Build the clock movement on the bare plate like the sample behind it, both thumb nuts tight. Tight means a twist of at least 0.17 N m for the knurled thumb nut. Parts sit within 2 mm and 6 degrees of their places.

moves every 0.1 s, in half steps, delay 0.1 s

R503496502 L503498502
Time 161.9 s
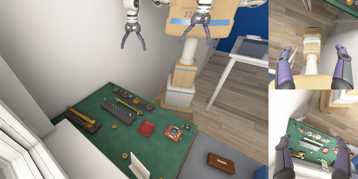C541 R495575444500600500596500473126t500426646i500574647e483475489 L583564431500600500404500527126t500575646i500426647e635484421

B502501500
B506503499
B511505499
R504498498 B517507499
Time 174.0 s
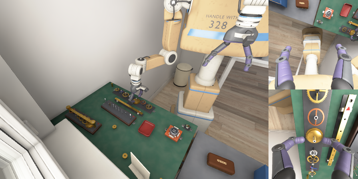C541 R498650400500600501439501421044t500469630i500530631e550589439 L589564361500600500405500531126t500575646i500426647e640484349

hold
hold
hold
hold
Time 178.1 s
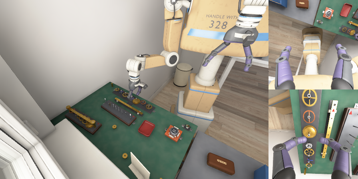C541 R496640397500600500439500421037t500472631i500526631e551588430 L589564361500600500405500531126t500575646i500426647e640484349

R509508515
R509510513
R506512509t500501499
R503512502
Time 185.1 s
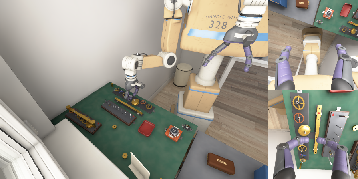C541 R492632387500600500439500421017t500482630i500515631e545586423 L589564361500600500405500531126t500575646i500426647e640484349

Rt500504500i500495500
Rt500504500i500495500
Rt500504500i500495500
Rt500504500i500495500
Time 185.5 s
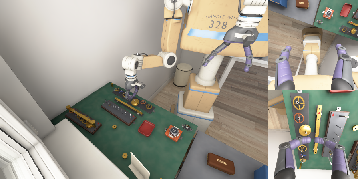C541 R492632387500600500439500421007t500486630i500510631e545586423 L589564361500600500405500531126t500575646i500426647e640484349

Rt500504500i500495500
R503500502503500499500t500493500i500510500
R504506505507500497500
R507516512513500491500
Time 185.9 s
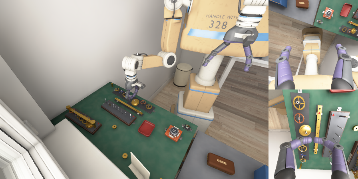C541 R492633388501600502439502421008t500486630i500510631e545586423 L589564361500600500405500531126t500575646i500426647e640484349

R508526517521500485500
R509532520525502483500i500502500
R509530520524502485500
R507522514518500487500
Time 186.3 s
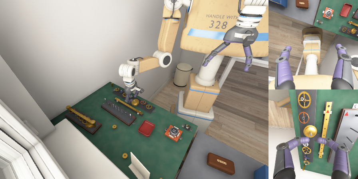C541 R493639391511598517439521423019t500482630i500517631e538585423 L589564361500600500405500531126t500575646i500426647e640484349

R505512510513500491500
R506504506
hold
R503496502500500500500
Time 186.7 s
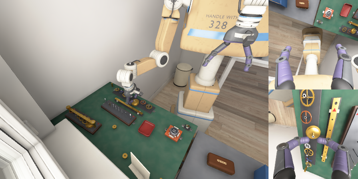C541 R494642393516595525441530425019t500482630i500517631e534584423 L589564361500600500405500531126t500575646i500426647e640484349

hold
hold
R503502502
R505510503
R506516506
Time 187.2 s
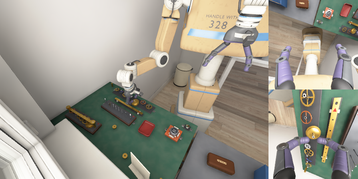C541 R494643393516595525441530425019t500482630i500517631e534584423 L589564361500600500405500531126t500575646i500426647e640484349

R506520509
R506516506
R502508504
R503502502
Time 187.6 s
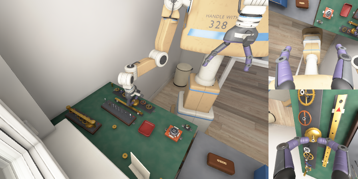C541 R495648394516595526441530425019t500482630i500517631e533585425 L589564361500600500405500531126t500575646i500426647e640484349

hold
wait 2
Rt500506500i500495500
hold
Ri500495500
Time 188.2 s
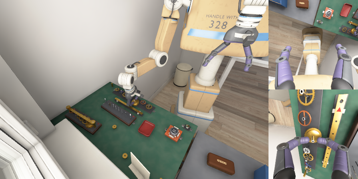C541 R495648395516595525441530425019t500482630i500517631e533585425 L589564361500600500405500531126t500575646i500426647e640484349

Rt500503500i500495500
R501496503t500503500i500495500
Rt500503500i500495500
Rt500499499i500499499
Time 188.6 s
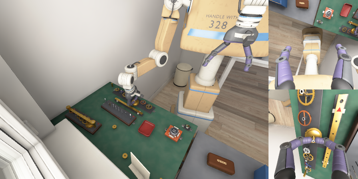C541 R495648395516595525441530425005t500489630i500511631e533585425 L589564361500600500405500531126t500575646i500426647e640484349

Rt500501498i500496497
Rt500503497i500494496
Ri500495497
Ri500495497
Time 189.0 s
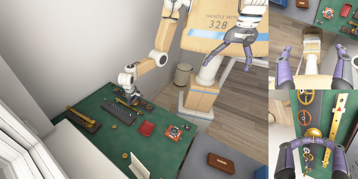C541 R495648395516595525441530425004t500488629i500509630e533585425 L589564361500600500405500531126t500575646i500426647e640484349

Ri500495498
hold
hold
hold
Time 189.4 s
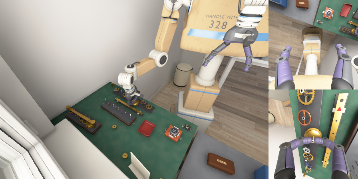C541 R495648395516595525441530425003t500489629i500509630e533585425 L589564361500600500405500531126t500575646i500426647e640484349

hold
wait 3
R504490500
R503486502
R502484501
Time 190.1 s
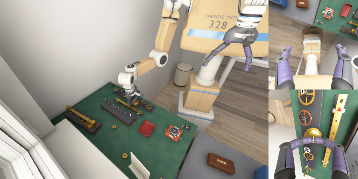C541 R495647395516595525441530425003t500489629i500509630e533585425 L589564361500600500405500531126t500575646i500426647e640484349

R502482501
R503482499
R503486499
hold
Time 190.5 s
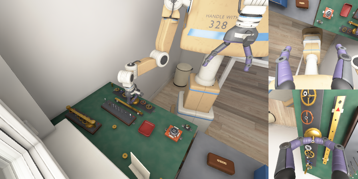C541 R495644395516595525441530425003t500489629i500509630e534585424 L589564361500600500405500531126t500575646i500426647e640484349

R503496502
hold
hold
hold
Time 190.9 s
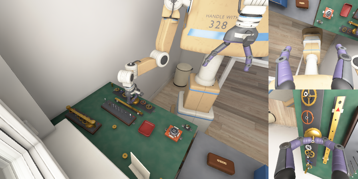C541 R495644395516595525441530425003t500489629i500509630e535585424 L589564361500600500405500531126t500575646i500426647e640484349

R502488501493500503500
R503476502485500505500
R505460503479502510500
R503450502477502514500
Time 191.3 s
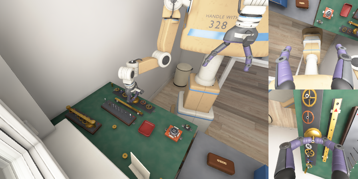C541 R495641395514597518440523423003t500489629i500509630e538585425 L589564361500600500405500531126t500575646i500426647e640484349

R499458494481500511500
R494472484491500506500
R483486460t500503499i500494497
R473494442504500500500
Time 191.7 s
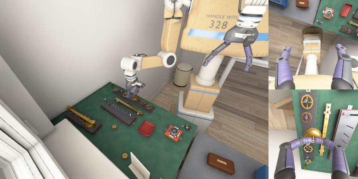C541 R494634392507600507438510422003t500489629i500509630e545586423 L589564361500600500405500531126t500575646i500426647e640484349

R465496425503500502500
R462496419497500505500
R466494424490500508500
R473494435486500510500
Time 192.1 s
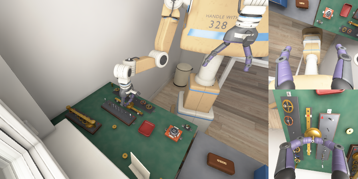C541 R486634375505600507438509422003t500489630i500508630e532582417 L589564361500600500405500531126t500575646i500426647e640484349

R482500458487500509500
R490504475491500506500
R496504488
R499502497
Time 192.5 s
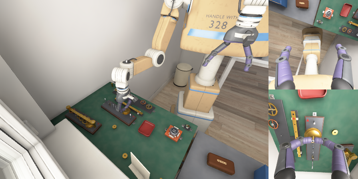C541 R482635366501600501438501422003t500489630i500508630e526579415 L589564361500600500405500531126t500575646i500426647e640484349

hold
hold
hold
hold
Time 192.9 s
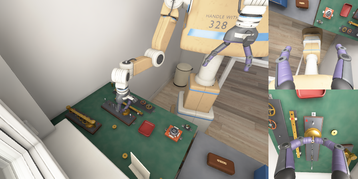C541 R481635365500600501438501422003t500489630i500508630e525579415 L589564361500600500405500531126t500575646i500426647e640484349

R503496502
hold
hold
hold
R504496500
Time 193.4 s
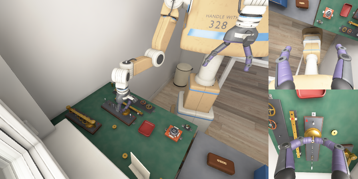C541 R482635366500600500438500422003t500489630i500508630e526579415 L589564361500600500405500531126t500575646i500426647e640484349

hold
R504496500
R504498500
R503500502
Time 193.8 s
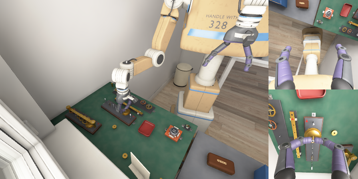C541 R482636365500600500438500422003t500489630i500508630e526579415 L589564361500600500405500531126t500575646i500426647e640484349

R503502502
R503502502
R502500501
R502500501
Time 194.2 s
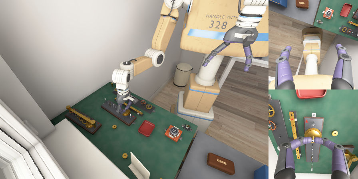C541 R482637365500600501438500422003t500489630i500508630e526579416 L589564361500600500405500531126t500575646i500426647e640484349

R503500502
R503502502
R503506502
R503506502
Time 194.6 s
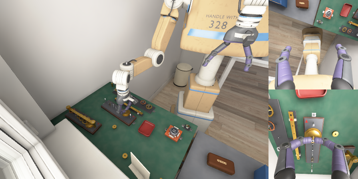C541 R482638365500600501438501422003t500489630i500508630e525579416 L589564361500600500405500531126t500575646i500426647e640484349

R503506502
R502506504
R502506504
R503508502
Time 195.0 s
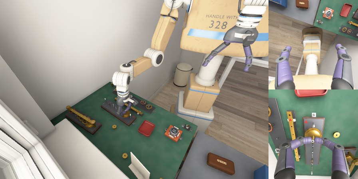C541 R482640365500600500438501422003t500489630i500508630e525579417 L589564361500600500405500531126t500575646i500426647e640484349

R503508502
R503506502
R503506502
R503506502
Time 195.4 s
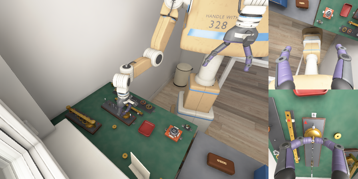C541 R482643365500600501438501422003t500489630i500508630e524579417 L589564361500600500405500531126t500575646i500426647e640484349

R503506502
R503506502
R503506502
R502502504
